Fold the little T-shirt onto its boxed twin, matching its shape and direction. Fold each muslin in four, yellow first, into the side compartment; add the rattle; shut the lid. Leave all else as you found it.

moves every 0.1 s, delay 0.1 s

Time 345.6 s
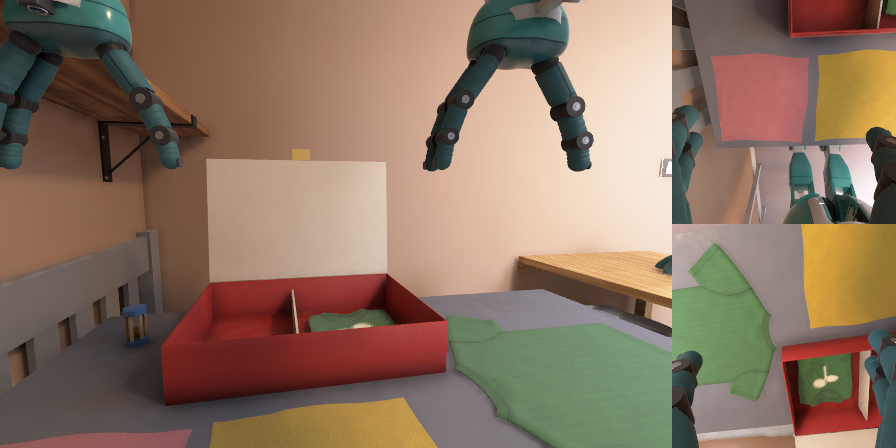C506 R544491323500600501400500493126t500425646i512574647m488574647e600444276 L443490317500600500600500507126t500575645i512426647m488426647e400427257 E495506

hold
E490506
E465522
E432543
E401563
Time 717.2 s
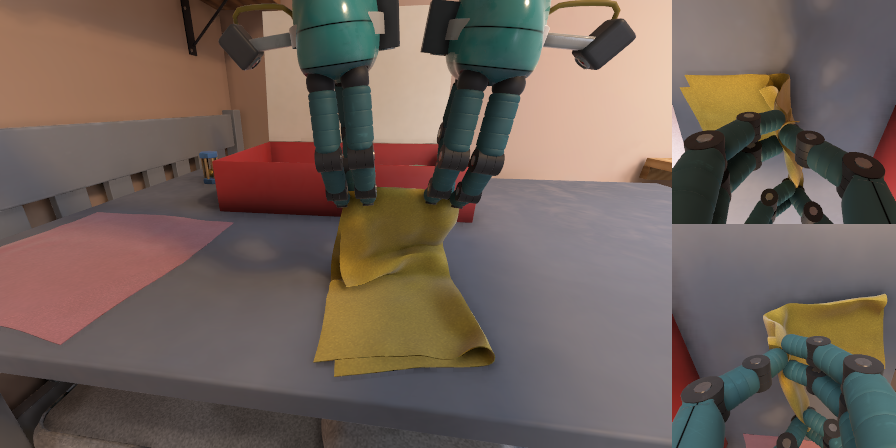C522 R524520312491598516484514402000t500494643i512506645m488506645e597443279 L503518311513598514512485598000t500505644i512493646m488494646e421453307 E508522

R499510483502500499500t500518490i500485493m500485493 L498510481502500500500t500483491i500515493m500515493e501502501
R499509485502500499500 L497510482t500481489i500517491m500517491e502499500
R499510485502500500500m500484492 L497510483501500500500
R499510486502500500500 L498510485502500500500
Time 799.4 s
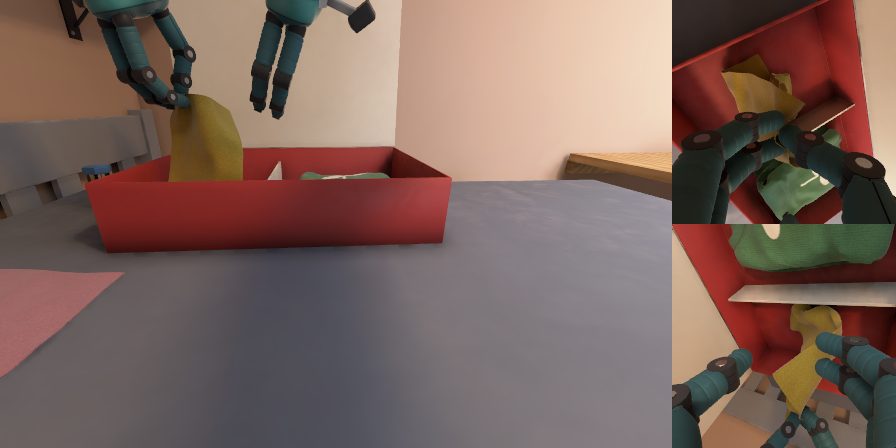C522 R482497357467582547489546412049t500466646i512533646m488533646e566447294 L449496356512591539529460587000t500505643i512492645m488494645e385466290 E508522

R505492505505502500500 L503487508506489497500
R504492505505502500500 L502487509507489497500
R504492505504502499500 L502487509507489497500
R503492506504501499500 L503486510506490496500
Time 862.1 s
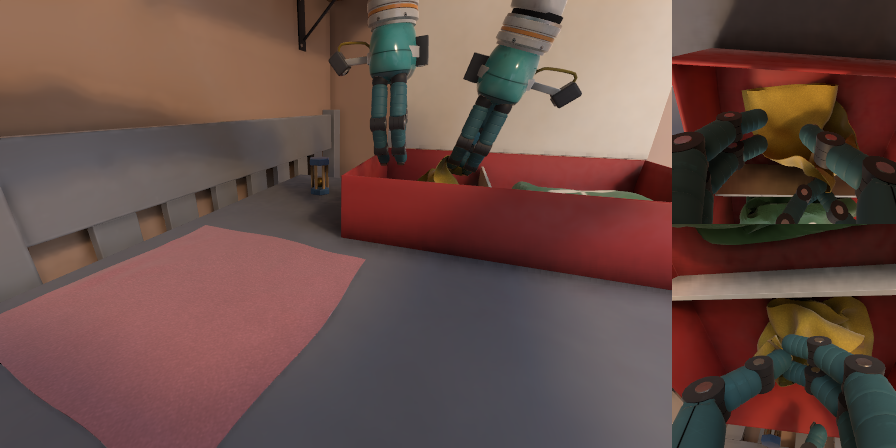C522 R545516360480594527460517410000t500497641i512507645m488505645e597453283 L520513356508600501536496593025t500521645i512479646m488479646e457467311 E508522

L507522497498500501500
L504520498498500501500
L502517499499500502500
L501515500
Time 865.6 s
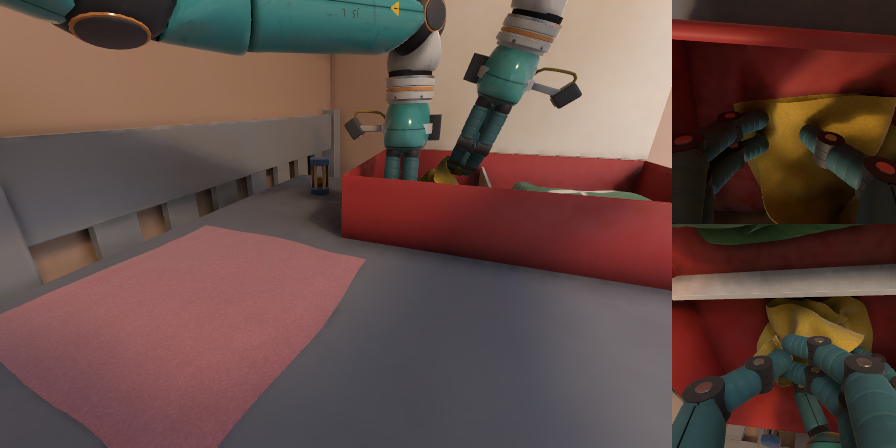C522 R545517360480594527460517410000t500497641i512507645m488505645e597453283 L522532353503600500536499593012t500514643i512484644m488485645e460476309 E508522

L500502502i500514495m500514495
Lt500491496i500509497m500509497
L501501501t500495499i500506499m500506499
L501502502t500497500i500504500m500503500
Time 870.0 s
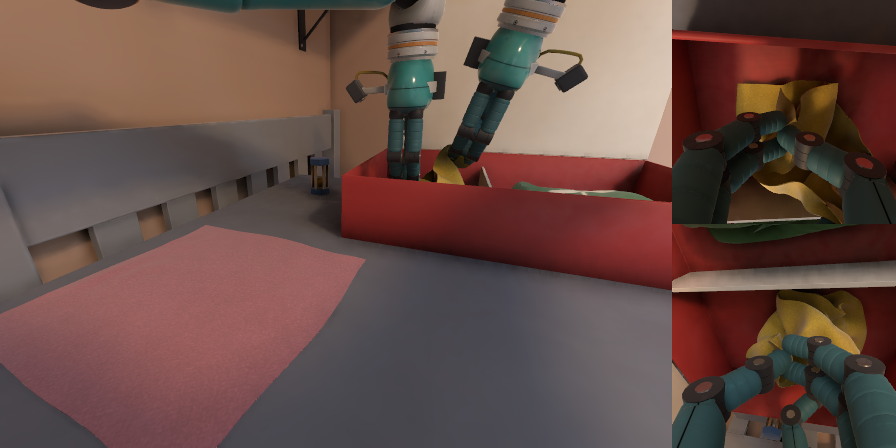C522 R544510359486594532459524412000t500497641i512507645m488505645e598447282 L523516357509599510535487593000t500503642i512494645m488496644e455469311 E508522

R499485497504502496500 L499479501508500496500
R499485497505501496500 L500479501508500497500
R500486496505501496500 L500480501508500497500
R500485496505502496500 L500480501509499497500
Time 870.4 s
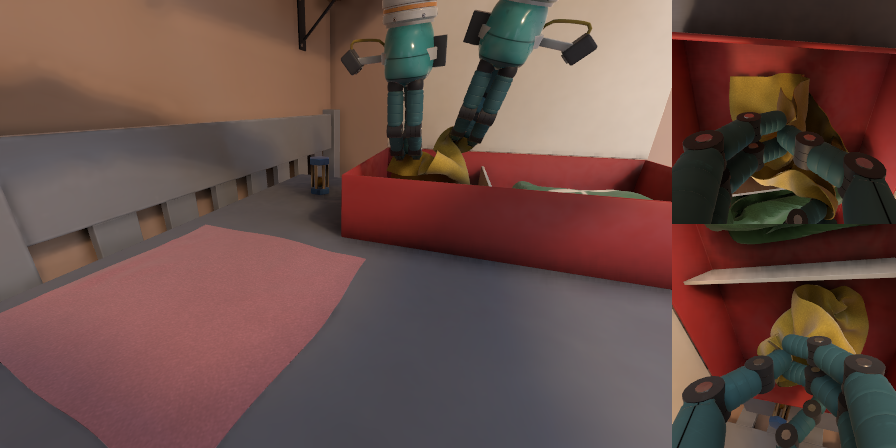C522 R544505358491592538459531414000t500497641i512507645m488505645e599443280 L523509357513597521534476591000t500503642i512494645m488496644e449467312 E508522

R500485496506502496500 L498479501509499497500
R500484497506502496500 L498480501509500497500
R501484497506502495500 L498480502510500496500
R501483496506501495500 L499480502510499496500
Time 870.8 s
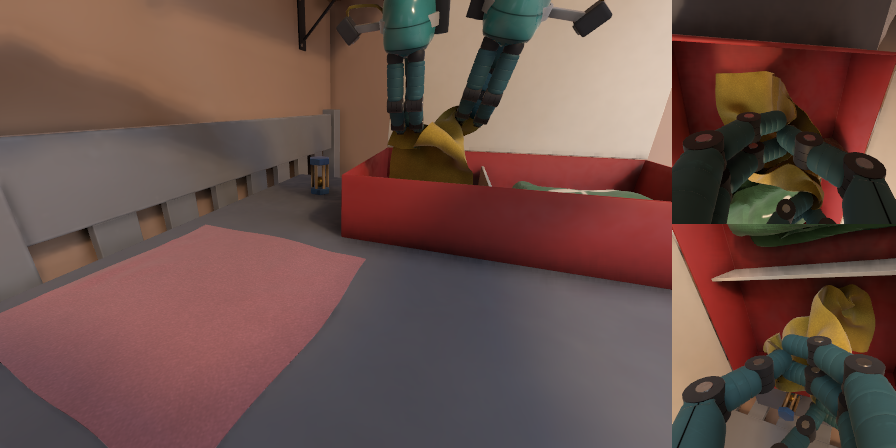C522 R544499357498589546459541419000t500497641i512507645m488505645e599439279 L522500358518592534532462587000t500503642i512494645m488496644e443464313 E508522

R501483496506501495500 L499479501509499497500
R502482496506502496500 L499478501509500497500
R503482495507502495500 L499478502510500497500
R502481495508501495500 L498478502510500498500
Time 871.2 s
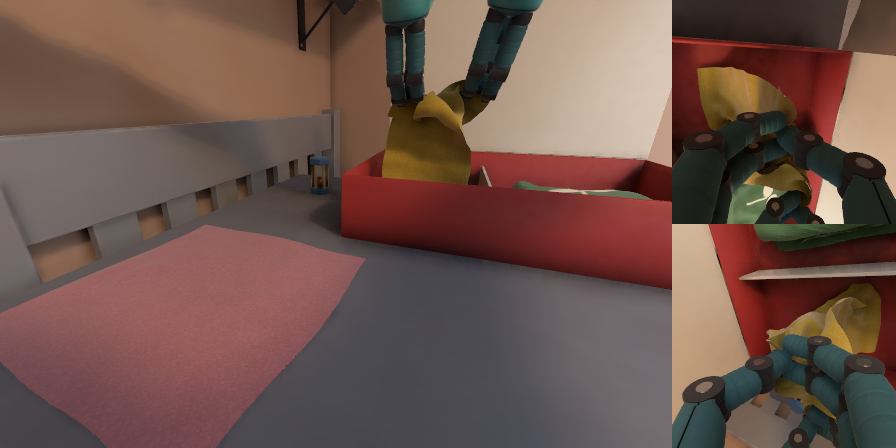C522 R545491355505584554460551424000t500497641i512507645m488505645e600435276 L522491359522585547529448580000t500503641i512494645m488496644e439461313 E508522

R502481495508501495500 L498478502509500498500
R503480495507502495500e501487493 L498479502508500498500
R504481495507502495500 L499480502508500498500
R504480495507501495500 L499480501508500498500
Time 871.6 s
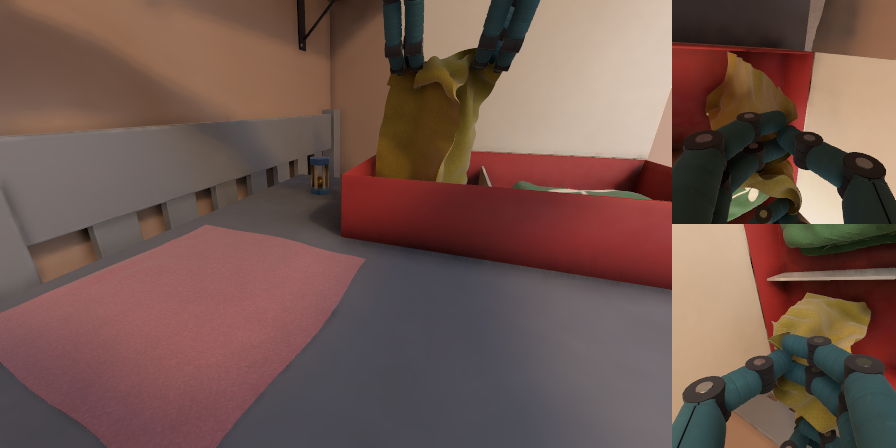C522 R546482353512577563463563431000t500498641i512507645m488505645e600430274 L521481360524577558527437573000t500503641i512494645m488496644e436458313 E508522

R504482495506501495500 L499482501507500498500
R504483496505501496500 L499483502507499498500
R504484496505501496500 L499484502506499498500
R503486496505501497500 L499486501506500499500
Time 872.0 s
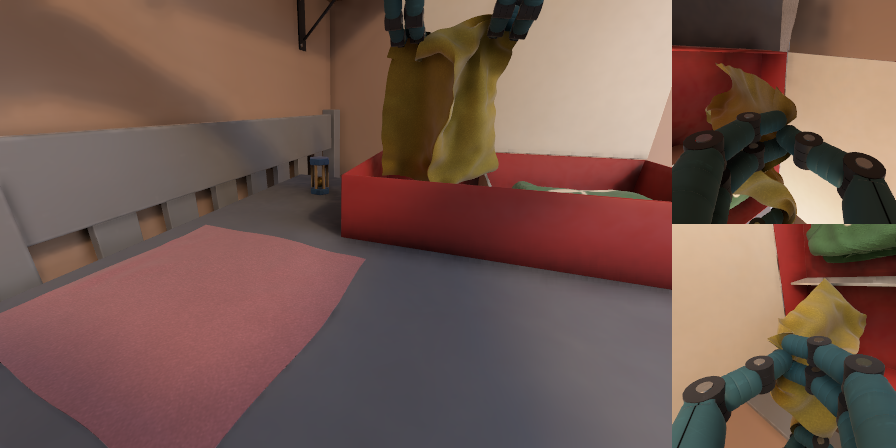C522 R548474351518570569467571437000t500498641i512507645m488505645e601427272 L521473361526570567525428565000t500503641i512494645m488497644e435455313 E508522

R502492498503501498500 L499491500
R501497499 Lt500486492
L500500501
hold
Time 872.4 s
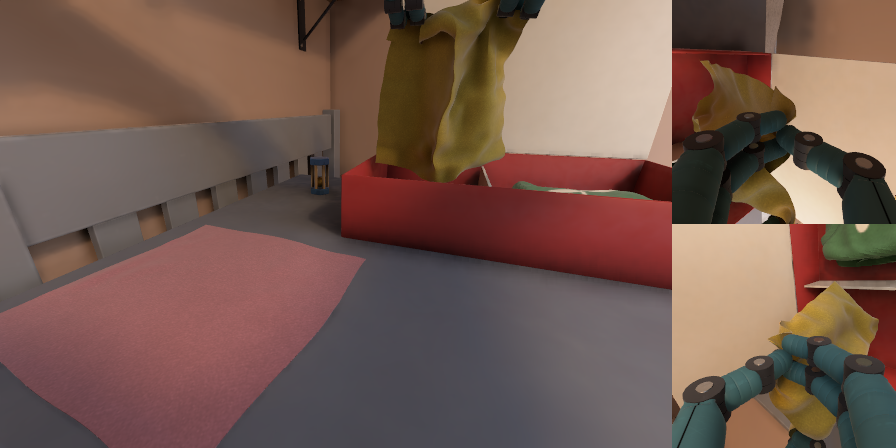C522 R549471350520567572468574440000t500498641i512507645m488505645e601426271 L520470361527567569524426562000t500503641i512494645m488497644e434455313 E508522

hold
hold
hold
hold
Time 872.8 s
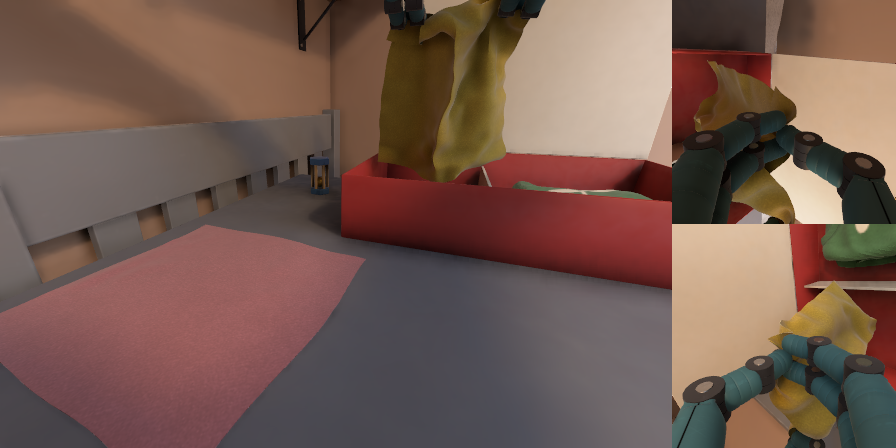C522 R549471350520567572468574440000t500498641i512507645m488505645e601426271 L520470361527567569524426562000t500503641i512493645m488497644e434455313 E508522

hold
hold
hold
hold
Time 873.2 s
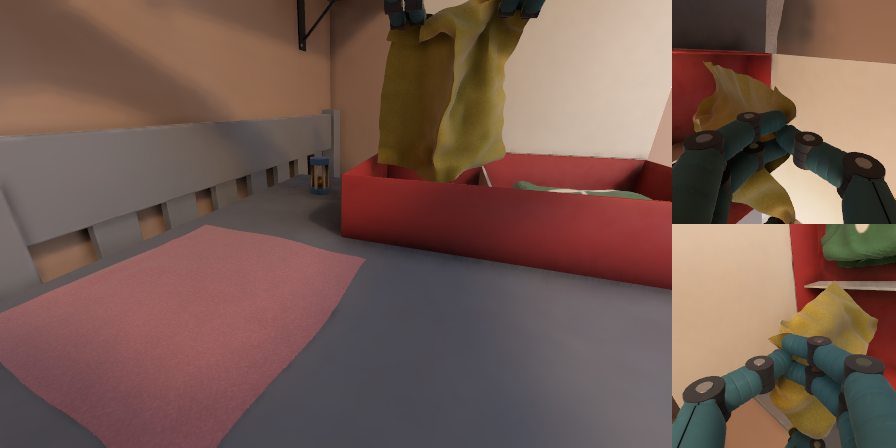C522 R549471350520567572468574440000t500498641i512507645m488505645e601426271 L520470361527567569524426563000t500503641i512493645m488497644e434455313 E508522

hold
hold
hold
hold
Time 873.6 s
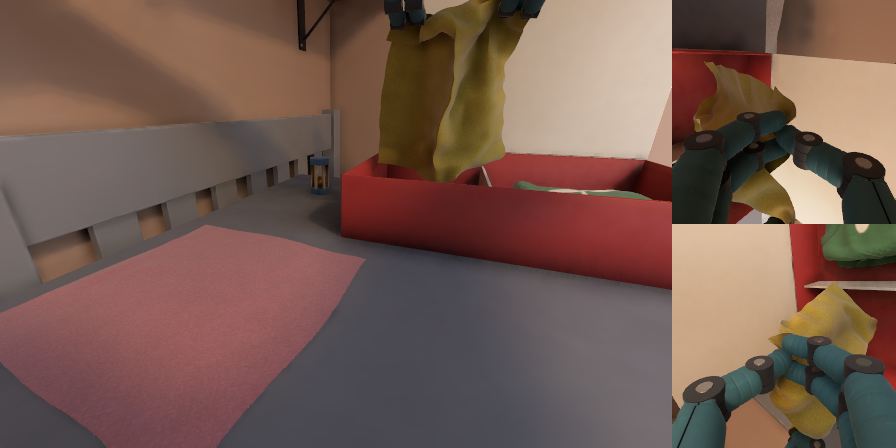C522 R549471350520567572468574440000t500498641i512507645m488505645e601426271 L520470361527567569524426563000t500503641i512493645m488497644e434455313 E508522

hold
hold
hold
hold
hold
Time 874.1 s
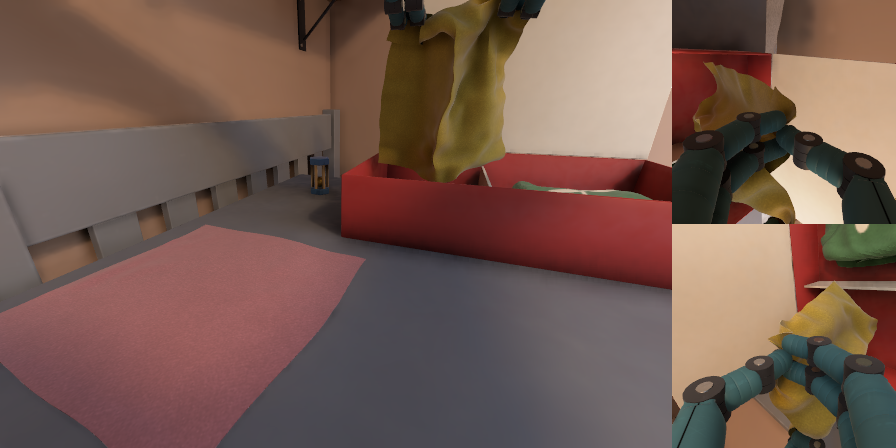C522 R549471350520567572468574440000t500498641i512507645m488505645e601426271 L520470361527567569524426563000t500503641i512493645m488497644e434455313 E508522

hold
hold
hold
hold
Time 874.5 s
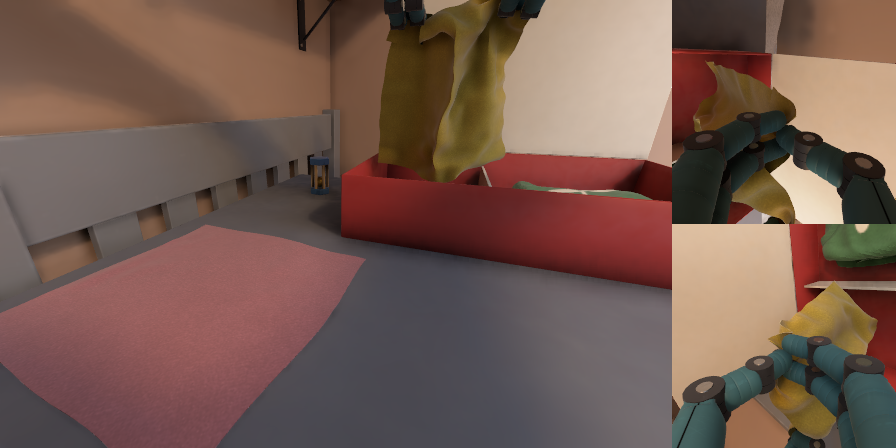C522 R549471350520567572468574440000t500498641i512507645m488505645e601426271 L520470361527567569524426562000t500503641i512493645m488497644e434455313 E508522

hold
hold
hold
Li500514493
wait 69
R502498499 L499499500
R505497498501500499500 L499497500501500499500
R507496497 L499496500
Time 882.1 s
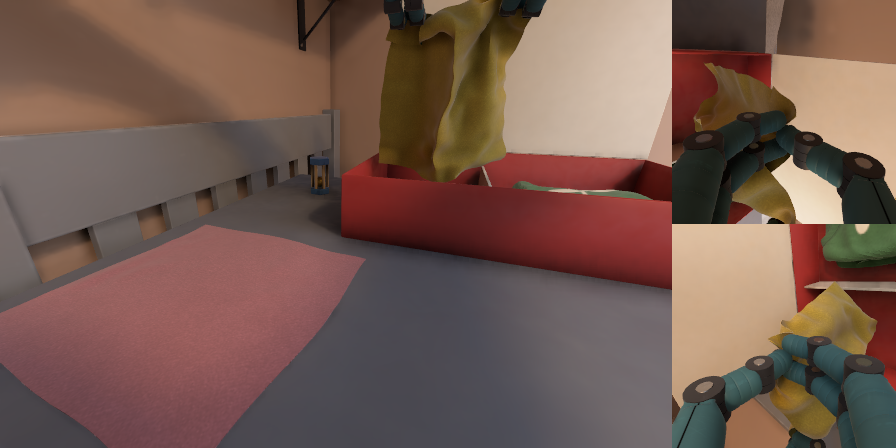C522 R550471350520566572469574441000t500498641i512507645m488505645e602426270 L520469361527567570524425562000t500503641i512493645m488497644e434454313 E508522

R508496496501500499500 L498496499501500499500
R510495495501500499500 L498495499
R510494495501500499500 L498495499502500500500
R511494495501500498500e506496491 L498495500502500500500
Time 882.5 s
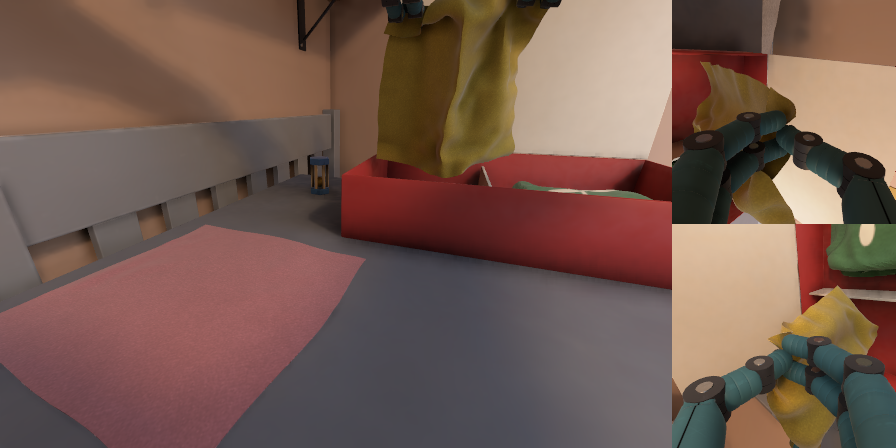C522 R554468348521565573470576442000t500498641i512507645m488505645e605426267 L519467361528565571523424560000t500503641i512493645m488497644e433454313 E508522

R511495495501500498500e507496490 L498495500502500499500
R511495495501501498500 L498494500
R511494495501501499500 L498494499501500499500
R510495495501500499500 L498495499501500500500
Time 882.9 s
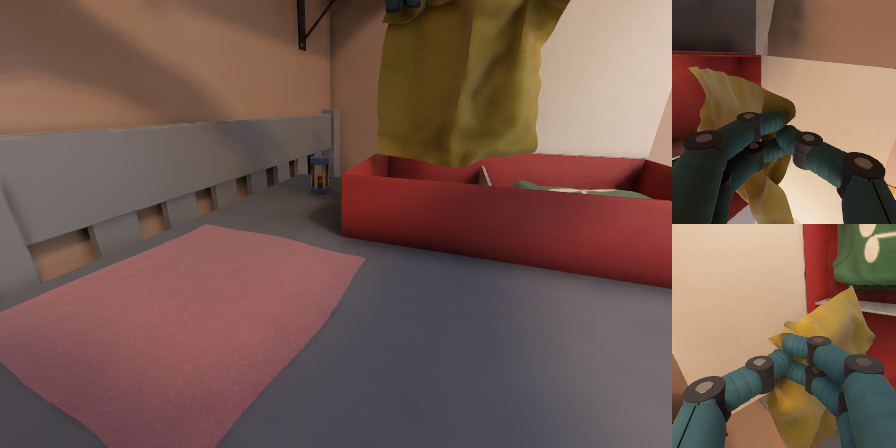C522 R559466345523563574471577443000t500498641i512507645m488505645e608425263 L518465361528563572522422559000t500503641i512493645m488497644e432453312 E508522

R508496495501500499500 L498496500502500500500
R507496497501500499500 L498497500
R506496498501500499500 L498498500
R503498498
